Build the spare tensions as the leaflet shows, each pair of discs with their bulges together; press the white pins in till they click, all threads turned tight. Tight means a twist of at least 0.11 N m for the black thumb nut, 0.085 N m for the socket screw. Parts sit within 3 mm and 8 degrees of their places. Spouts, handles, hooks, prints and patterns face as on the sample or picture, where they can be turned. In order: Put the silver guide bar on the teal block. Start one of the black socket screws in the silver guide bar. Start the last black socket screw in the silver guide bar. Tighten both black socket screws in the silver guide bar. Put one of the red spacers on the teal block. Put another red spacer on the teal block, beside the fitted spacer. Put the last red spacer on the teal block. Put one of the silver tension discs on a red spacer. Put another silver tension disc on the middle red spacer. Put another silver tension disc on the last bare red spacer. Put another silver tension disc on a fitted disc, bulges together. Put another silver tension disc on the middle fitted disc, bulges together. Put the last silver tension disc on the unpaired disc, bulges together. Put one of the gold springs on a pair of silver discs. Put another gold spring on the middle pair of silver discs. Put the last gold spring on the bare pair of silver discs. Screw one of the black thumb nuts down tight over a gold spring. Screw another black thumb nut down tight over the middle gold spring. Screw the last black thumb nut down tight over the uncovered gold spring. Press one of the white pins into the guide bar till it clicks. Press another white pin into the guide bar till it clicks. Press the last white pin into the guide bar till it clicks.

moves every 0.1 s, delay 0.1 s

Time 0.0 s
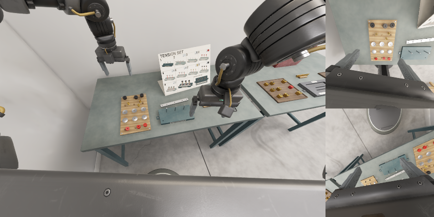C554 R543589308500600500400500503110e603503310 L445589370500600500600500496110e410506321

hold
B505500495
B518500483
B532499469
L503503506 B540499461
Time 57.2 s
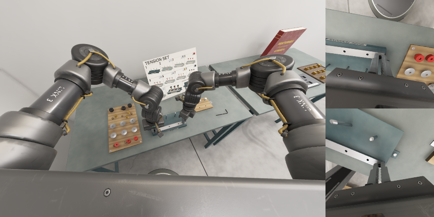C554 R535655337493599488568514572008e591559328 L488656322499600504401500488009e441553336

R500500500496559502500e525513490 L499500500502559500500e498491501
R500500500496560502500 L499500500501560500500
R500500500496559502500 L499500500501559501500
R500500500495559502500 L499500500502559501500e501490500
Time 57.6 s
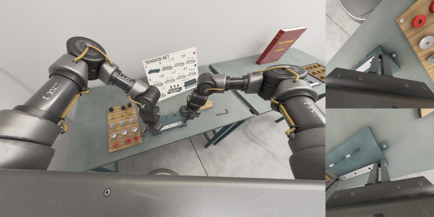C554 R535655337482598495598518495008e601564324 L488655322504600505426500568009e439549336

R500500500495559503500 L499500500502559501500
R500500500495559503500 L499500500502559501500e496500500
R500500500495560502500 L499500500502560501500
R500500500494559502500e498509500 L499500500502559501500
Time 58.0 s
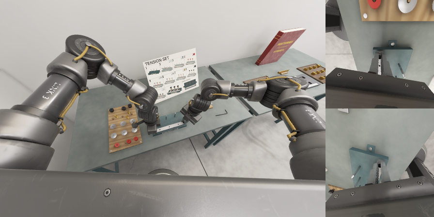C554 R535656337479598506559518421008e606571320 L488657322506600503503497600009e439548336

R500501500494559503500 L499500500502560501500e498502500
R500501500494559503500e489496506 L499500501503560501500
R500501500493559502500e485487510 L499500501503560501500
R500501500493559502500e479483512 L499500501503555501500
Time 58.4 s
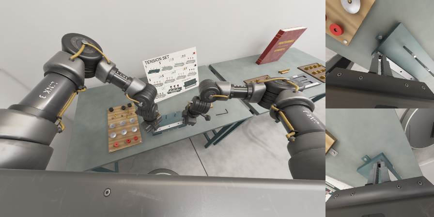C554 R535655337484598514478511403008e604572321 L488655322506600499578495562009e438547336

R500501500493560502500e480481512 L499500501502535501500
R500501500493555503500 L499500501500513500500
R500501500495535502500 L499500501500502500500
hold
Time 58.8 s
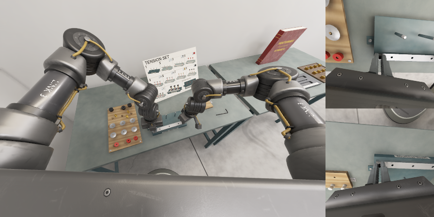C554 R535655337493599514413501451008e597566326 L488655322505600498599495514009e441544336

hold
R500501500500500500500
hold
hold
R500501500500500500510 L499500501500500500510
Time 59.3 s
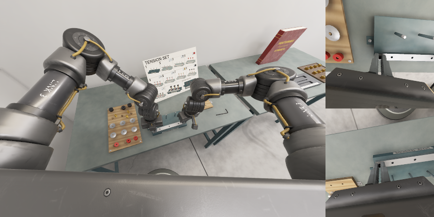C554 R535655337494599513407500462008e596566326 L488655322505600498599495514009e441544336

L499500501500500500509
hold
L500500500
R500500500500496500500 L501500499500495500500
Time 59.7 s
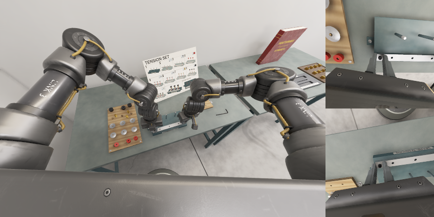C554 R535655337494599513407500462018e596566325 L488655322505600498599495513018e440544336

R500499500499475500500e505494499 L501500499500475500500
R500499500498453500500 L500500500500454501500
R500499500499443500500 L500500500501443501500
R500500499499441501500e503491500 L500500500501441500500
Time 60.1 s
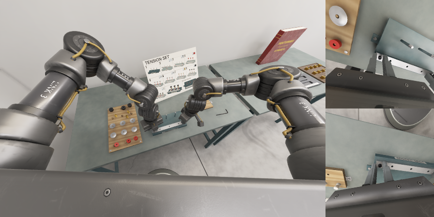C554 R535655337490599508433499426018e598565325 L488656322505600501583496555018e440546336

R500500500498440501500 L500500500501440500500
R500500500498439501500 L500500500501439500500
R499500500498440501500 L500500499501440500500
R499499500498439502500e482487507 L500500499501440500500
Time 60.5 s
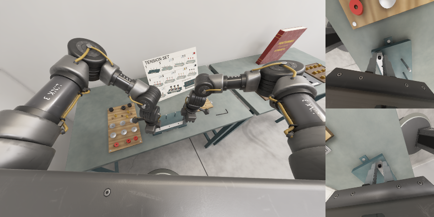C554 R535655337487599494513496401018e598561326 L488655322501600505512495599018e440550336

R500499500498439502500 L500500500501440500500
R500500500498439502500e472483509 L500500500501440500500e508505498
R500500499497440503500 L500500500502440500500
R500499500497440503500 L500500500502439500500
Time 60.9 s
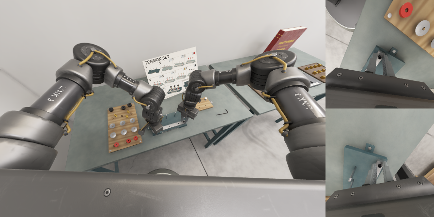C554 R535655337495598482585495448018e588555329 L488656322496600506431493572018e442554336

R500500500498441503500 L500500500502440500500
R500500500498440504500e467485504 L500500500502440500500e505501501
R500500500497440504500e474490503 L500500499502440500500e505495500
R500499500497440504500e478495501 L500500500502440500500
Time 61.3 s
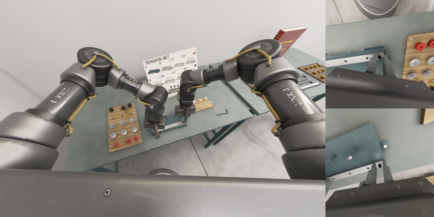C554 R535655337507598479595500531018e576549331 L488655322492600503400492494018e444556336

R500500500497440505500e484499501 L500501501502440500500e499502501
R500500500496440505500e489500500 L500501501502440500500e498499500
R500500500496440505500e492499500 L500501500503440500500
R500500500496440505500 L500501500503440500500
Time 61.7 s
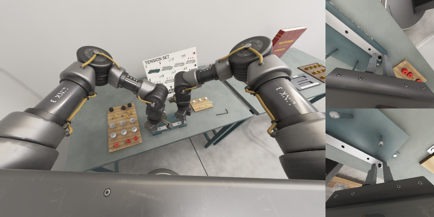C554 R535655337517597485537508593018e568548332 L488655322491600499441493420018e444555336

R500499500496440506500e500493500 L500500500503440500500e493506500
R500500500496440506500 L499500500503443500500e496498500
R500500500496440507500e512498500 L500500500502463500500
R500500500496445506500e515500500
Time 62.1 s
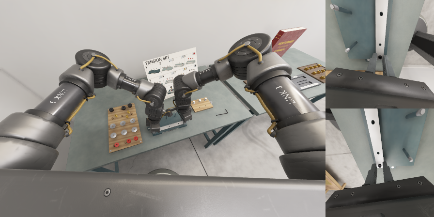C554 R535656337517598495452513587018e567546331 L488657322493600496518498402018e442559336

R501501499497464504500 L500500500500498500500
hold
hold
R499499500500500500500
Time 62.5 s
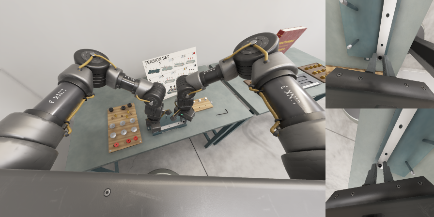C554 R535655337513599498420512559018e571545331 L488656322493600496523498403018e441558336

hold
hold
hold
L501500500
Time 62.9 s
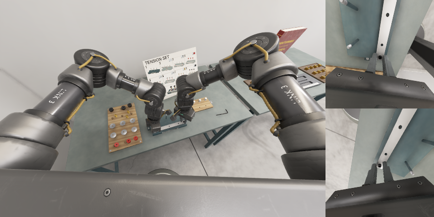C554 R535655337513599499420512559018e571545331 L488656322493600496523498403018e441558336

R500500500 L501500499
hold
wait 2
R500500500500500500482 L500500500500500500483
hold
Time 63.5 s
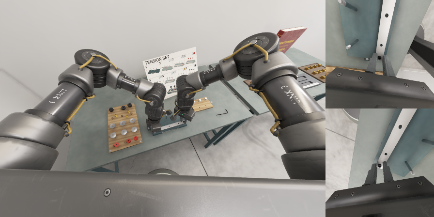C554 R535655337513599499420512559018e571545331 L488656322493600496523498403018e441558336

hold
hold
R500500500500513500500 L500500500500513500500e504495500
R500500500500536501500 L500500500501536499500
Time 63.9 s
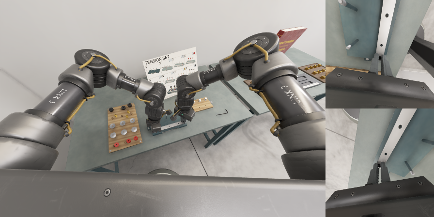C554 R535655337513599499420512559008e571545331 L488656322493600496523498403009e441558336

R500500500499554501500 L500500500501553499500
R500500500499560502500 L500500500501560500500e508489500
R500500500499560501500 L500500500501561500500
R500500500499560501500 L500500500502560500500e504488500
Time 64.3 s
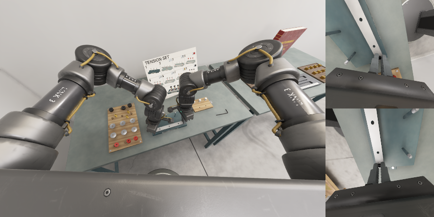C554 R535655337508599490474511596008e578550331 L489655322494600501458499409009e444554336

R500500500498560501500 L500500501502560500500
R500500500498560502500 L500500501502561500500
R500500500498560502500 L500500501502560500500e497490500
R500500500497560502500 L500500501502559500500
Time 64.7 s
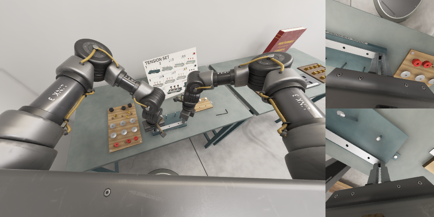C554 R535655337495599487556513582008e589557329 L488656322498600507403500475009e444550336

R500500500496559502500e526514490 L500500501503559500500
R500500500496560502500 L500500501503561500500
R500500500496559502500 L501500501503560500500e486503501
R500500500496560502500 L501500501503560500500
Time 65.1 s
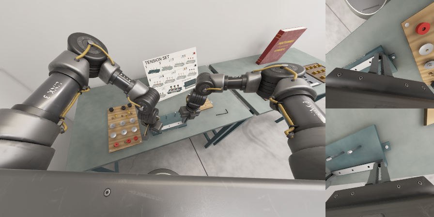C554 R535655337483598493598517509008e600564325 L488656322506599509418500557009e441547336

R500500500495559502500 L501500501504560500500
R500500500495560503500e509511494 L501500501504560501500e489501501
R500500500495560503500 L501500500505560501500e488506500
R500500500494560502500 L501500500504561500500
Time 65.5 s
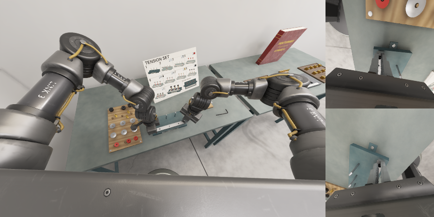C554 R535655337479598504570518431008e606569321 L488655322511599504491497600009e436547336

R500500500494560502500 L501500500504561500500
R500500500494559503500e491502503 L501500500504560501500e497502500
R500500500494559503500e488493507 L500500500505560501500
R500501500493560503500e484485510 L500500500505561501500
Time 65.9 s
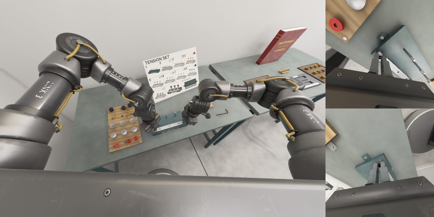C554 R535655337484598513491512401008e604572321 L488655322512599499571492570009e434548336

R500501500493560502500e481483511 L500500500504547501500
R500501500493560502500e481485510 L500500500502523500500
R500500500494547502500
R500500500497524501500
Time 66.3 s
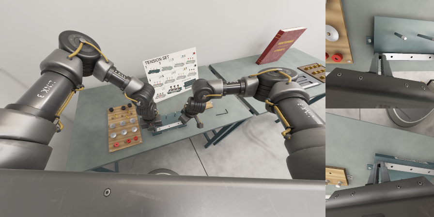C554 R535655337493599514418502443008e596566326 L488656322509600497599491513009e437545336

hold
hold
hold
R500500500500500500510 L500500500500500500510
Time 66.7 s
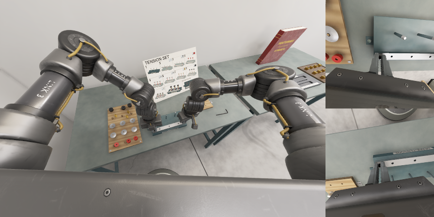C554 R535655337495599512408500461008e595566326 L488655322510599497599491513009e436545336

L500500500500501500509
hold
hold
hold
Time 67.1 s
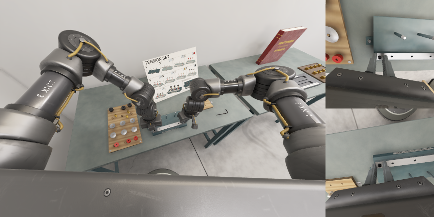C554 R535655337495599512408500461018e595566326 L488655322509600497599491512018e437545336

hold
R500500500500487500500 L500501500500486500500
R500500500499463500500 L500501500500463500500
R501500500498446500500e509492498 L500500500500446501500
R500500500498440500500 L500500499500440501500
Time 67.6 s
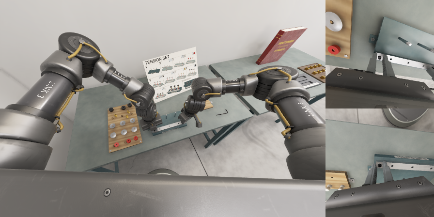C554 R535655337491599509426500433018e597565325 L488656322510600500589491545018e436547336

R500500500499439501500 L500500500501438501500
R500500499498440501500e496489503 L500500500502439501500e514506501
R500499500498438501500 L500500500502439501500
R499499500498438502500 L501500500502439501500
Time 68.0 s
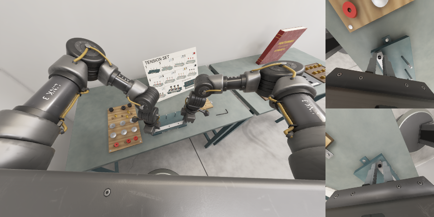C554 R535655337488599496504497400018e597561326 L488655322504600509522491597018e439550336

R499500500498439502500e481485506 L500501500502438500500e518504500
R500500500498440502500 L500500500503439500500
R500500500498439502500 L500500500503439501500
R500500499497439503500 L500500499503439501500
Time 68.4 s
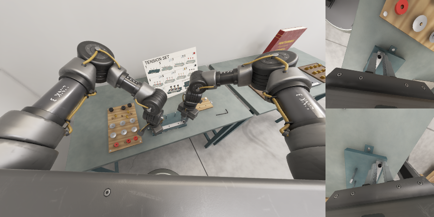C554 R535655337494599484580496441018e589555329 L488655322494599511439488578018e446552336

R500500500497439503500e469483507 L499501500503439500500e510502498
R500500501497439503500 L500501500504438500500e512499498
R500500500497439504500e472488503 L499501501504438501500
R500500500497440504500e479495501 L499502501504439500500e506499499
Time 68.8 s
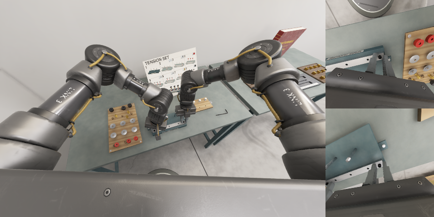C554 R535656337506598480597499525018e576550331 L488656322485599506401485501018e451555335

R500500500497439504500e487501502 L499502501504439500500
R500500501497440505500 L500502502505440500500
R500501501496440505500e491496500 L499502502505439500500e494501500
R499500501496440505500e494496500 L499502502505439500500e495499501
